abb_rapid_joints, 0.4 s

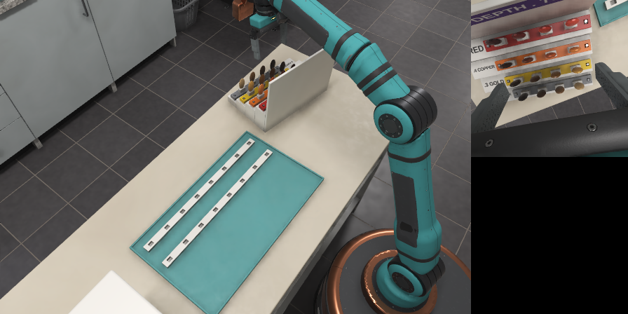R joints 4 22 59 0 112 -1, 814 -53 258, -23 1 -97, 6 100 0, 110. Base. Camera 150 753 1096, 42 -41 -81, -70 -72 0
MoveAbsJ [4.0,22.1,59.2,-0.2,111.6,-0.7], vmax, fine, tool0;
g_MoveTo 109.7;
Set_base [0.0,0.0,0.0];

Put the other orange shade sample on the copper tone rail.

MoveAbsJ [4.0,22.4,58.3,-0.2,111.4,-0.7], vmax, fine, tool0;
Set_base [0.0,0.2,0.0];
